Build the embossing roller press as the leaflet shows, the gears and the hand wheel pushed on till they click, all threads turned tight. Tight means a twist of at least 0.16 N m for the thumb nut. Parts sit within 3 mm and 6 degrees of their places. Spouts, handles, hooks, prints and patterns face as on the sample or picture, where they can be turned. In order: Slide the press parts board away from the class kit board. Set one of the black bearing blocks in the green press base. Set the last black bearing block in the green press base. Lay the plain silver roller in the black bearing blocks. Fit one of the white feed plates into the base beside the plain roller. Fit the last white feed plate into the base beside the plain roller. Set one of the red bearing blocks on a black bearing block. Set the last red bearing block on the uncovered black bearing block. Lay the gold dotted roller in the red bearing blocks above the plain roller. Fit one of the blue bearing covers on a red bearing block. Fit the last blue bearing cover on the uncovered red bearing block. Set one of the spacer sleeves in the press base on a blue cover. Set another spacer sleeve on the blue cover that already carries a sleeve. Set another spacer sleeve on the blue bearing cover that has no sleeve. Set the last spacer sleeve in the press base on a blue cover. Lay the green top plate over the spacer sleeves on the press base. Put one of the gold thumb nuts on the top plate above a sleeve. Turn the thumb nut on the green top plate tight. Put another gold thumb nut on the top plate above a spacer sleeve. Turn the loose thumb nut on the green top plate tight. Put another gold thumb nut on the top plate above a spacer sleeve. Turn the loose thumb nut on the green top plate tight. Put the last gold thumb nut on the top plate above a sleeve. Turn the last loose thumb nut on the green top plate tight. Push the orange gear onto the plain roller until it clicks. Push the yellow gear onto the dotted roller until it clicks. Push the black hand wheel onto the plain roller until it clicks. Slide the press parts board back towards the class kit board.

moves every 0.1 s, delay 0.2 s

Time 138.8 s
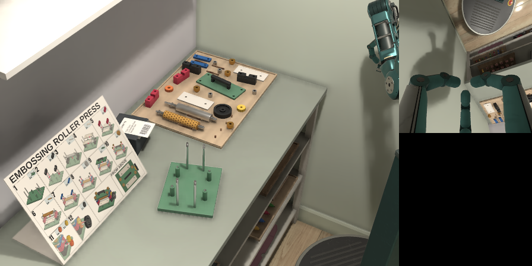C540 R655768660495599510401496486022t500481636i517510636m483510636e654739591

B536503563
B532503555
B526502544
B520502531
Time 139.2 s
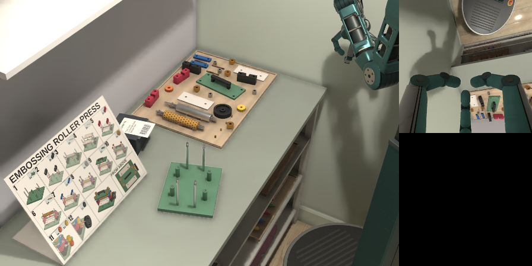C540 R629768672493599509406496466022t500481636i517510636m483510636e641739604

B513501521
B507501510
R503499499500501500500
hold
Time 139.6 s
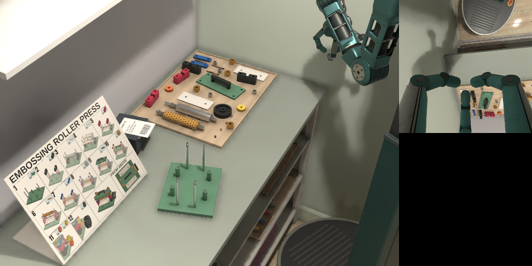C540 R617768675492599509409497458022t500481636i517510636m483510636e634739610

hold
hold
hold
R488507507500494498500 B500500500
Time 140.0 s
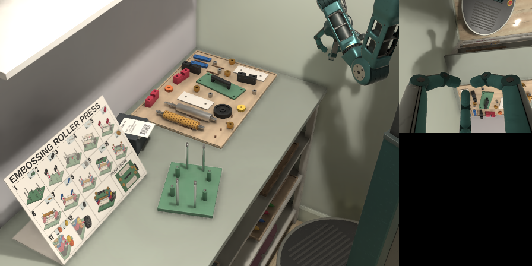C540 R618767675492599509409497459022t500481636i517510636m483510636e633739611

R475515512500487497500
R462522515500481496500
R454526515500478496500
R448529512500475496500
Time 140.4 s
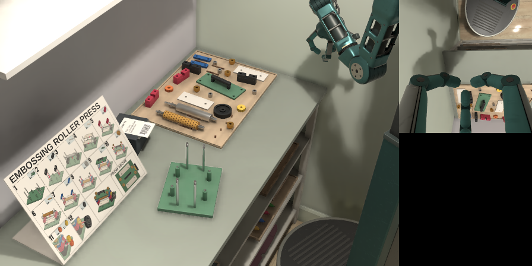C540 R611771678494600508415499448022t500481636i517510636m483510636e632739612

R445530507500474497500
R444530500500475498500
R444529494500475498500
R445529488499475499500
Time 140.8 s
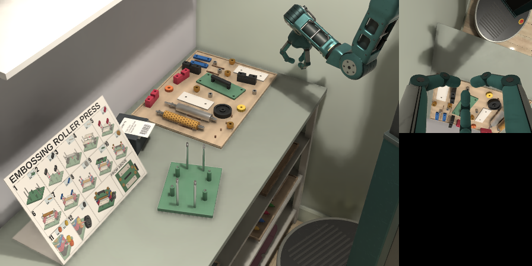C540 R589784682498600506438504421022t500481636i517510636m483510636e625737617

R446529483499476499500
R448529477498476499500
R451528473498477500500
R458525472498479500500
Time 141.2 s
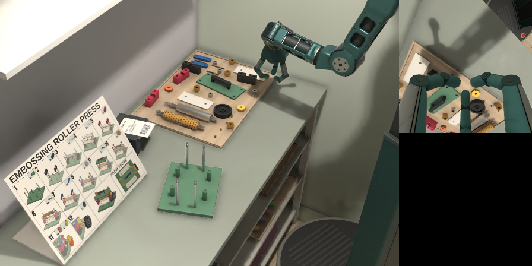C540 R567796676500600504469504405022t500481636i517510636m483510636e617736620

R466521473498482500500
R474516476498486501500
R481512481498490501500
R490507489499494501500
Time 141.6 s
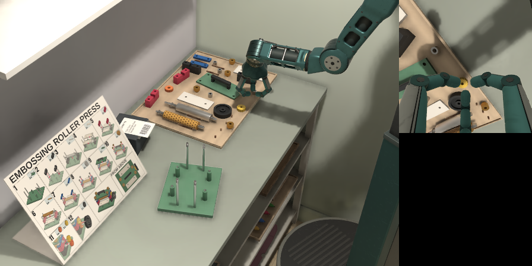C540 R550806664501600501498501400022t500481636i517510636m483510636e608733619

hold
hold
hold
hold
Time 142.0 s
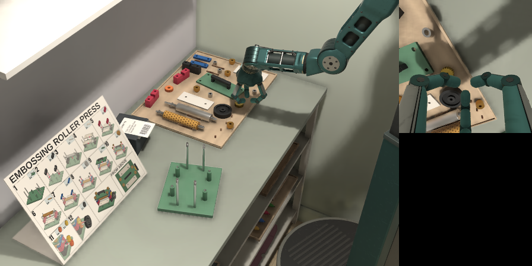C540 R547808660500600500505500400022t500481636i517510636m483510636e606733618

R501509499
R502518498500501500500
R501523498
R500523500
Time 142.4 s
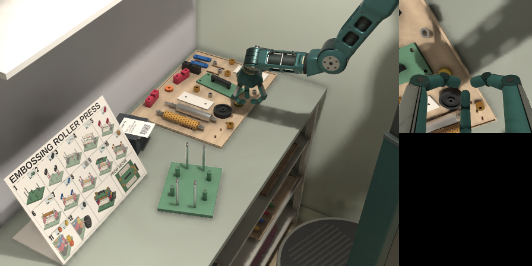C540 R547811660500600500505500400022t500481636i517510636m483510636e606733618

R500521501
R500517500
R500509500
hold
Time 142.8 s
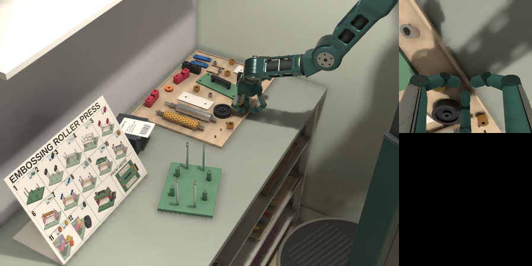C540 R547820660500600500504500400022t500481636i517510636m483510636e602731620

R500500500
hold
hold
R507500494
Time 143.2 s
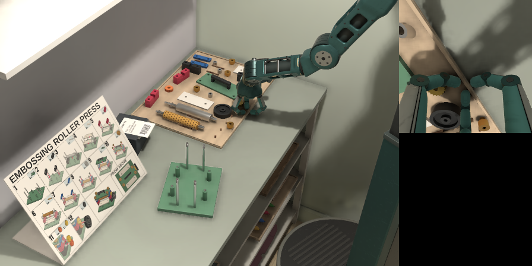C540 R547822660500600500504500400022t500481636i517510636m483510636e600730620

R515500489
R520501486
R523501484
R522501485
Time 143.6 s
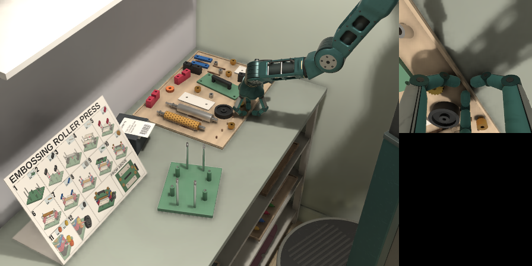C540 R550821658499600500504500400023t500480637i517510636m482510637e604732618

R520501486m502499499
R519501486t500501499
R519501486t500502499
R520501486
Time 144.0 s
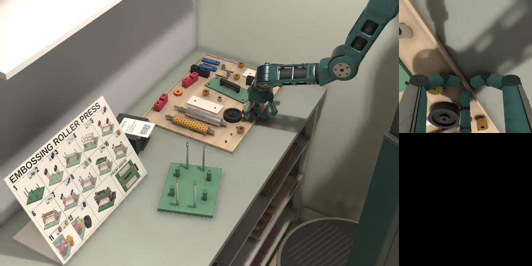C540 R558821652499600500504500400023t500480637i517510636m482510637e614736614

R520501486
R520501485
R520501485m503498499
R520501486
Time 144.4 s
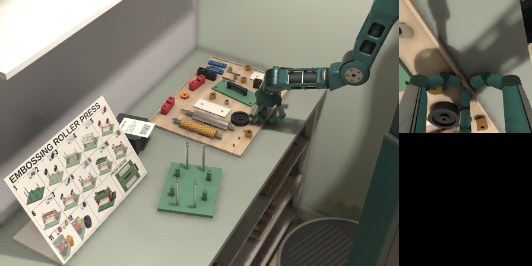C540 R564821647499600500504500400023t500480637i517510636m482510637e622738610

R519501486t500502499
R520501486
R520501486
R520501486
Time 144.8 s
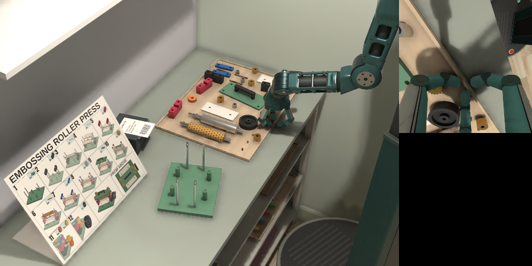C540 R570821643499600500504500400022t500481636i517510636m483510637e630739607

R520501486
R520501486
R518499487m502499498
R512488491
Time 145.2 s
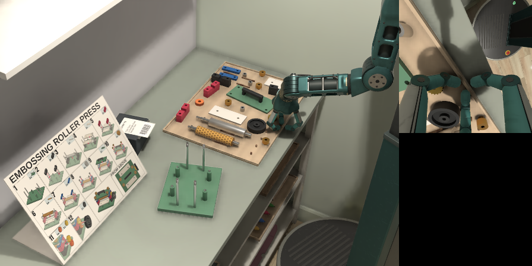C540 R577821638499600500504500400021t500481636i517510636m484509637e638739605

R505475497
R501470499t500499500m500500499
R501474499m499501501
R501484499
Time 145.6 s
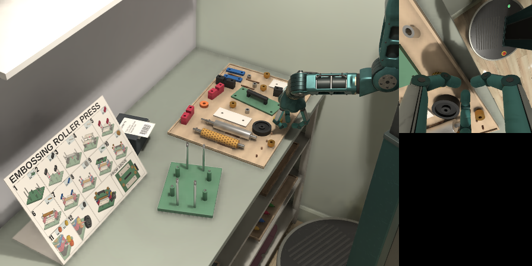C540 R582816635500600500504500400020t500482636i517510636m485509635e645739604

hold
hold
hold
Rt500498503i502501503m497502503
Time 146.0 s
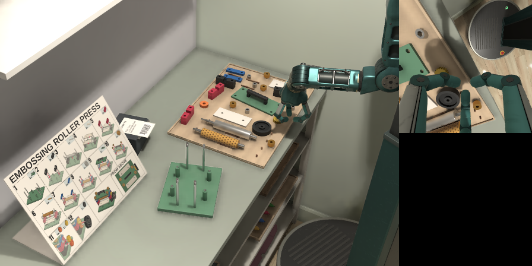C540 R583809634500600500504500400021t500481636i517510636m484509636e647738603

Rt500484512i514508512m485508512
Rt500461518i534520518m465520518
Rt500449513i548528513m452528513
Rt500453504i543525504m457525504
Rt500471498
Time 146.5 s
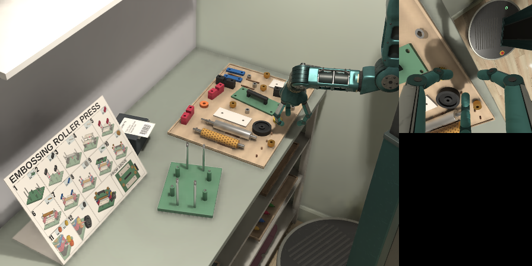C540 R582809634500600500504500400073t500454652i538522652m462522652e647738603

hold
hold
hold
hold
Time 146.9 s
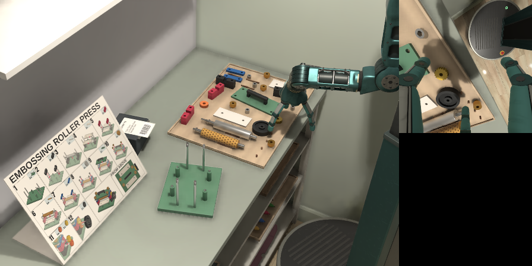C540 R582809634500600500504500400148t500416652i573542653m427542653e647738603

R493493505500501500500t500511500i495497500m505497500
R485487509500502500500t500513500i490494500m510494500
R483485514500503500500t500511500i490494500m510494500
R486489516500503499500t500507500i491495500m510494500
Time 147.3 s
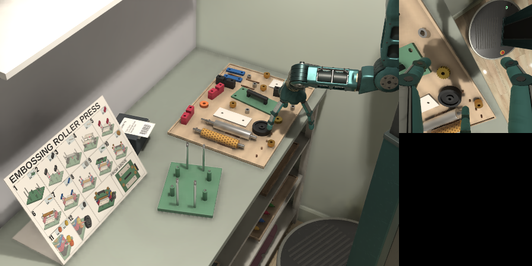C540 R582808635500600500504500400148t500418653i572541653m428541653e646738603

R489492519500504499500t500505500i491495500m510494500
R492494521500505500500t500504500i491495500m510494500
R494495523501505500500t500505500i491495500m510494500
R496496524501505500500t500507500i491495500m510494500
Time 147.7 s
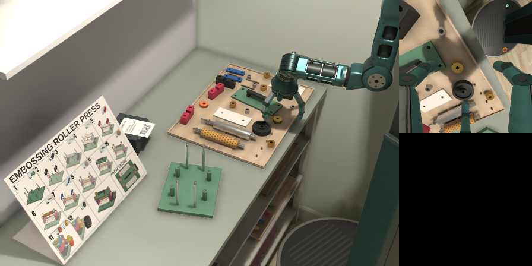C540 R575803642500600500498500400116t500432653i558533653m443533653e638739605

R498497524500506500500t500508500i491495500m510494500
R500498524500506500500t500508500i491495500m510494500
R501499523500505500500t500508500i490494500m510494500
R502499523500505500500t500508500i490494500m510494500
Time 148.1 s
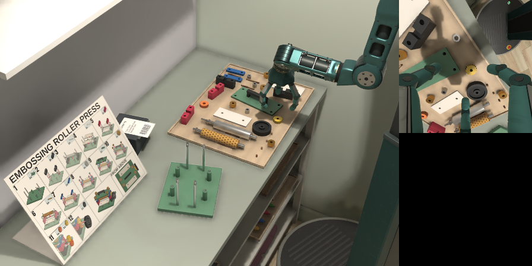C540 R573801652500600500490500401094t500441653i547527653m455526653e632739607

R504500523501505500500t500508500i490494500m511494500
R505500524501505500500t500510500i489494500m511494500
R506500523500505500500t500512500i490494500m505497500
R506500523500505500500t500512500i495497500m504497500
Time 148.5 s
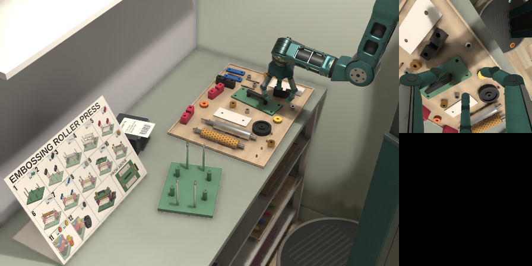C540 R574801662500600500482500402069t500450653i536521653m467519653e628738610

R508501522501505500500t500512500i496498500
R509501523501505500500t500504499i493496498m507496498
R510501522500505500500t500514495i479488491m520489491
R511500521500505500500t500503500i500500499m499500500
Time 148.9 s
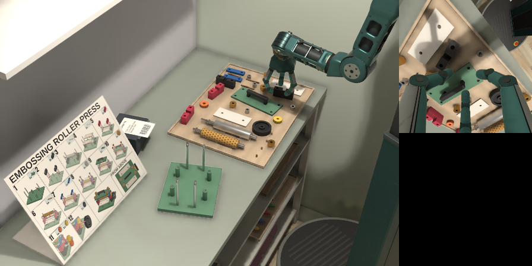C540 R577801672500600500475500403049t500465653i528516653m473516653e625738614

R511500521501505500500t500510498i492496497m507496497
R511501519501505500500t500497502i511506504m489506504
R507501512
Rt500495502
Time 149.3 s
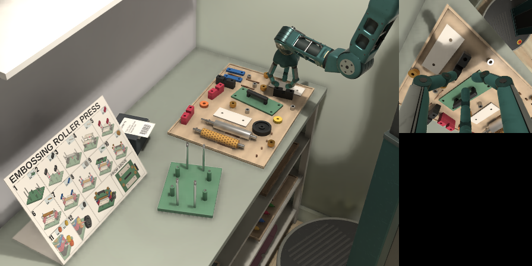C540 R581802680500600500469500405032t500472651i519511650m480511650e623737618

R501500500
hold
R500502500
R500514500500501500500
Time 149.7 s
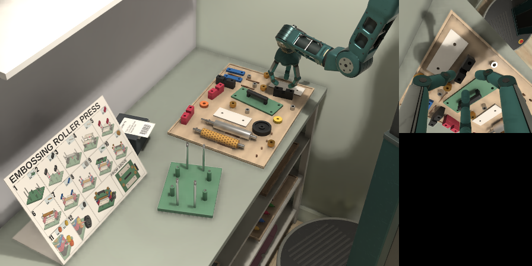C540 R582802683500600500467500406045t500469652i526515652m474515652e623737619

R500526500
R500530499
R499526500500500500500
R499515500
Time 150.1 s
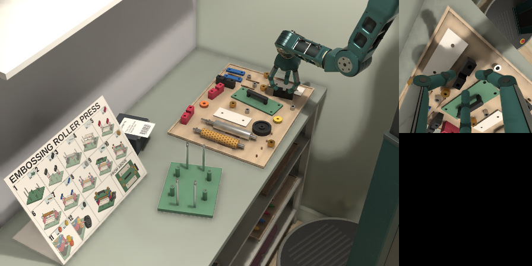C540 R583808683500600500466500406045t500469653i526515652m473515652e622737620

R500505500
hold
Rt500503500i498499500m502499500
Rt500509500i493496500m507496500
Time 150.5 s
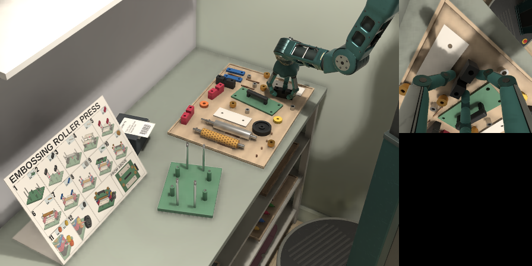C540 R582815683500600500466500406045t500469653i526515652m473515652e620736622

Rt500512500i490494500m510494500
Rt500502499i497499499m502499499
Rt500504497i494496497m506496497
Rt500508496i491495495m509495495
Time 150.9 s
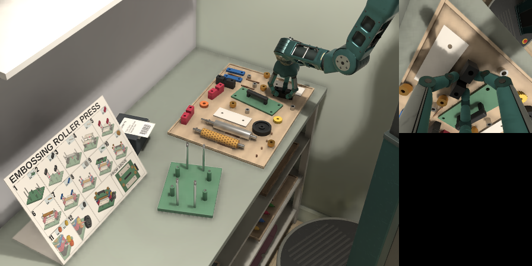C540 R582815683500600500466500406032t500477653i521512653m478512652e620736622

Ri490494496m510494496
Ri493496497m507496497
R500499500i494496497
R500497500
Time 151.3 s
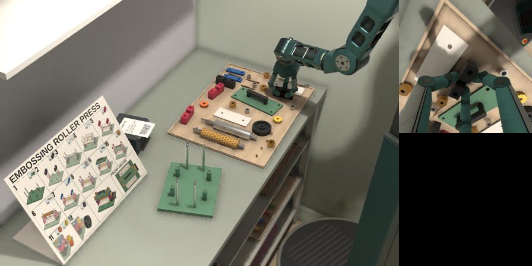C540 R582815683500600500466500406025t500476652i517510650m483510650e620736621

R500494500
R500490500
R500487499
R500485500
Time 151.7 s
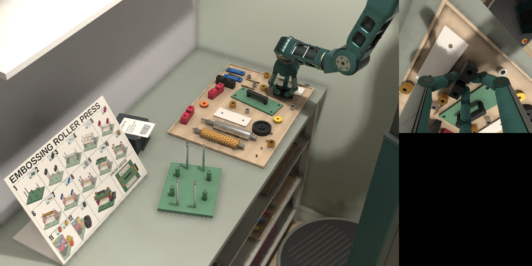C540 R582813683500600500466500406024t500476652i516509650m484509650e621736621

R500486500
R500491500
hold
hold
